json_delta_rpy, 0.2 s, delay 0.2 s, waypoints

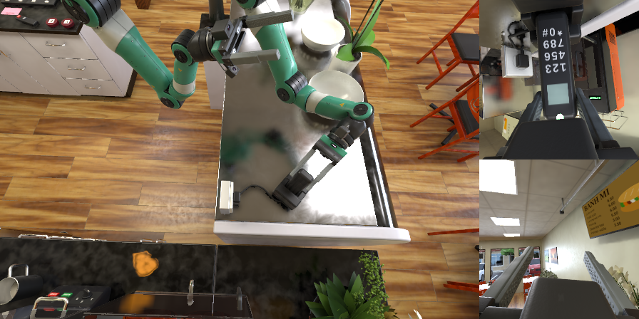R 267 179 1688, 53 73 44, 84 -52 -16, 80. L 469 250 1376, 50 -78 -37, 84 54 0, 48. Base. Camera 611 20 1967, -37 11 -92, 21 98 3

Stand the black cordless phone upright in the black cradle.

{"right": {"rotation": {"roll": -0.1, "pitch": -0.1, "yaw": 0.0}}, "left": {"position": {"x": 0.0, "y": 0.0, "z": -12.7}, "rotation": {"roll": 0.1, "pitch": 0.0, "yaw": 0.5}, "grip": 0.47}, "base": {"forward": 0.0, "left": 0.5, "turn_left": -0.1}}
